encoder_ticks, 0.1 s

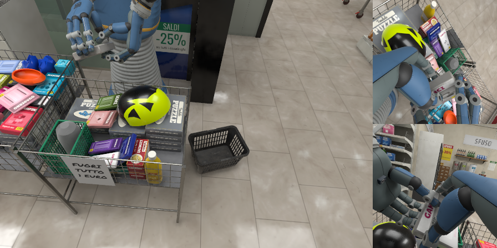R joints 127 8 39 121 17 61 -16, 702 53 1079, 45 39 -80, 88 -8 46, 154, tips 26 -24 194, 37 168 198, 7 163 200, -22 163 194. L joints 137 18 16 107 31 -15 47, 711 81 1082, 11 -92 -38, -40 -39 83, 39, tips 27 -41 198, 37 -106 199, 7 -105 199, -22 -104 194. Torso joints 311. Camera 1582 468 1644, -64 1 -77, -6 100 6
3488,2137,2496,3427,2243,2745,1861,154,26,-24,194,37,168,198,7,163,200,-22,163,194,3610,2249,2233,3262,2397,1874,2586,39,27,-41,198,37,-106,199,7,-105,199,-22,-104,194,311

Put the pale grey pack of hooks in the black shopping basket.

3488,2137,2495,3427,2243,2746,1861,149,24,4,201,37,152,203,7,155,201,-21,158,195,3610,2249,2233,3262,2398,1874,2587,32,27,-45,198,37,-102,199,7,-103,199,-22,-105,194,311
